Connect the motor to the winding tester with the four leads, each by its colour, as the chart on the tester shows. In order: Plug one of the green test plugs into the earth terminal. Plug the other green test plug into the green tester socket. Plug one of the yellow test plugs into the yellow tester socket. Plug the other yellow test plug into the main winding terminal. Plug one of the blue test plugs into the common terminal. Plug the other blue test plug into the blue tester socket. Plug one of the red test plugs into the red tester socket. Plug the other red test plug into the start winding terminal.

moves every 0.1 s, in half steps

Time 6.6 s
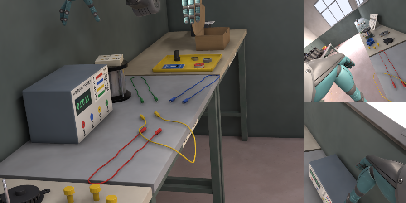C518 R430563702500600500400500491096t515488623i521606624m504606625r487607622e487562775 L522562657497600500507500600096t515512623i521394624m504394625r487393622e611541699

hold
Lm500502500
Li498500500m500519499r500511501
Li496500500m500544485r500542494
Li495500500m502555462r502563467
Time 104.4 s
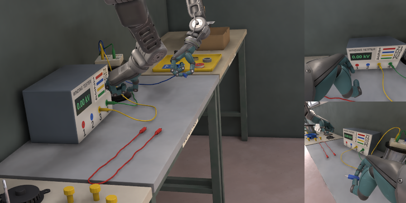C518 R519631728509588453402500481002t518535606i519557608m506545563r490543556e533525817 L465617644500588548600500501013t518473607i517434608m507456574r490460566e479520550

B500540500
B500536500
Rt502504499i501495497 B500521500
hold
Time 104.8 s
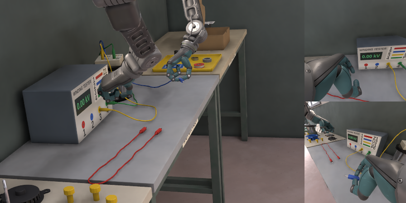C518 R514632713509587452402500481002t518534606i519557608m506545563r490543556e529525804 L461617629499588547600500501013t518473607i517434608m507456574r490460566e475520537

hold
hold
hold
hold
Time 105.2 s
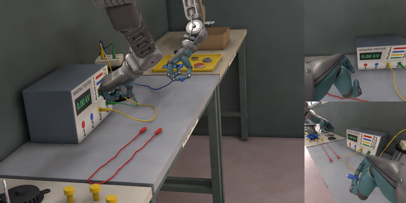C518 R515632714509587452402500481002t519534606i519557608m506545563r490543556e529525805 L461617631499588548600500501013t518473607i517434608m507456574r490460566e475520537

hold
hold
hold
R498474499
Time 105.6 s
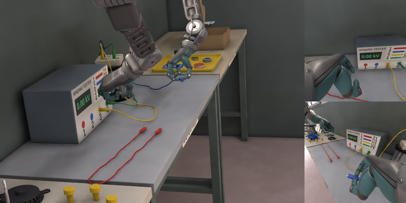C518 R515631714509587452402500481002t519534606i519557608m506545563r490543556e529525805 L461617631499588548600500501013t518473607i517434608m507456574r490460566e475520537

R495448497498504499500
R484442491496514495500
R472452481492526493500
R462464473491534492500
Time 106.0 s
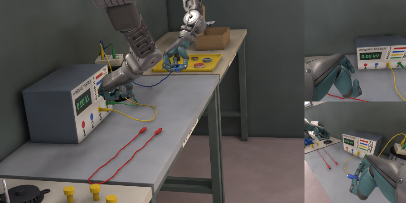C518 R510621712506585448400503493002t519534606i519557608m506545563r490543556e531520807 L461617631499588548600500501013t518473607i517434608m507456574r490460566e475520537

R462472471490536490500
R459476471490536490500
R459476471490538490500
R459476471489538491500
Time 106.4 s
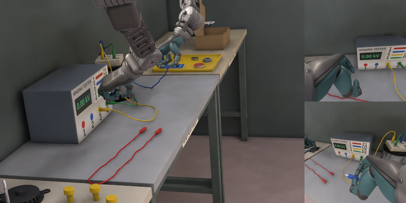C518 R502615706498581442402511518002t519534606i519557608m506545563r490543556e531524805 L461617631499588548600500501013t518473607i517434608m507456574r490460566e475520537

R460476470490538490500
R457478470490538490500e484538484
R457482470488538489500
R459488471489536491500
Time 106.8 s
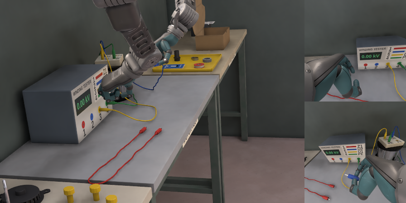C518 R493611700488577437412520542002t519534606i519557608m506545563r490543556e528531802 L461617631499588548600500501013t518473607i517434608m507456574r490460566e475520537

R462492471489536491500
R460498470490538490500
R458502469490538490500
R458508469490538490500
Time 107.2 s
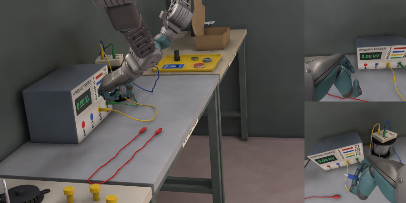C518 R484611694476573436427530561002t519534606i519557608m506545563r490543556e526541795 L461617631499588548600500501013t518473607i517434608m507456574r490460566e475520537

R460514470490536490500e482554455
R460520470490536490500e481554452
R458524469490538490500e497552445
R458528469490538490500e523550437
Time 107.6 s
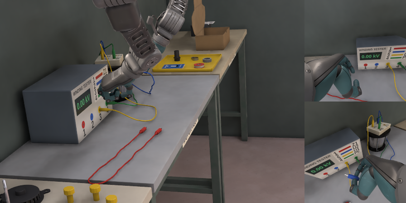C518 R475615688465571438447540575002t519534606i519557608m506545563r490543556e524552786 L461617631499588548600500501013t518473607i517434608m507456574r490460566e475520537

R461534468490538490500e538548430
R460540470490538490500e543546421
R458544469490538490500t500506498e543542414
R458548469490536490500e543538407
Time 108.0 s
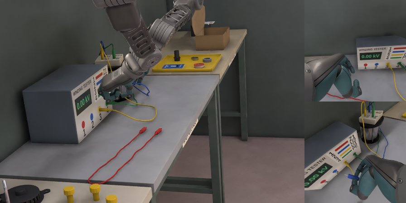C518 R466623682455569444472549583002t519534606i519557608m506545563r490543556e531561770 L461617631499588548600500501013t518473607i517434608m507456574r490460566e475520537

R458552469489536491500t501507497i501494496e541532401
R458554469489538491500t501508496i501492496e537528392
R456554468490538490500t501509496i501491495e530522385
R457554466490538490500t501510495e523516381
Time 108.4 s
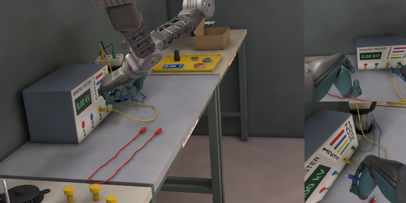C518 R457634676446569451497556583001t519535606i518557607m506545563r490543556e538567749 L461617631499588548600500501013t518473607i517434608m507456574r490460566e475520537

R458552469490538490500t501511495i502490494e511510381
R457552470490536490500e490510397
R453548473492532491500i502489494e467510418
R448540482494522494500
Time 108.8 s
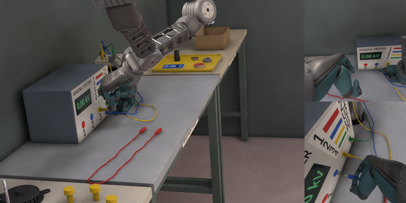C518 R448644670440570460520561577001t519535606i518557608m506545563r490543556e537569728 L461617631499588548600500501013t518473607i517434608m507456574r490460566e475520537

R448528490
R466516499498502499500
Rt500508496i502492496
R500500500t499505498i501495498
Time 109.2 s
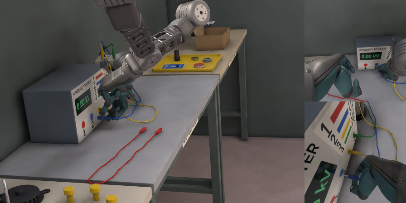C518 R443647670440570461522562576001t518535606i519557608m506545563r490543556e531570724 L461617631499588548600500501013t518473607i517434608m507456574r490460566e475520537

hold
Rt500505497
Rt501506497i501494497
hold
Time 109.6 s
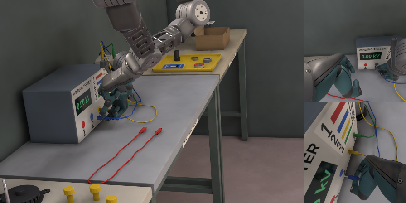C518 R442647670440570461522562576001t517535606i519557608m506545563r490543556e530570724 L461617631499588548600500501013t518473607i517434608m507456574r490460566e475520537

R498498503500506500500
R493496508499512497500
R491494508499514497500e503496479
R490496506
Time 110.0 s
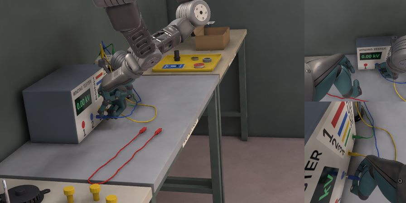C518 R441646671438570465528562574001t517535606i519557608m506545563r490543556e531570722 L461617631499588548600500501013t518473607i517434608m507456574r490460566e475520537

R492500502
R492500502
R492500502
R492500502
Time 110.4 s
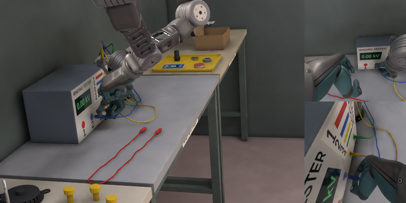C518 R440647672438570465528562574001t518535606i519557608m506545563r490543556e530570720 L461617631499588548600500501013t518473607i517434608m507456574r490460566e475520537

R492500502
hold
Ri501493497
Rt501508496i501492496
Ri502491495
R495498501t501512493i502488493
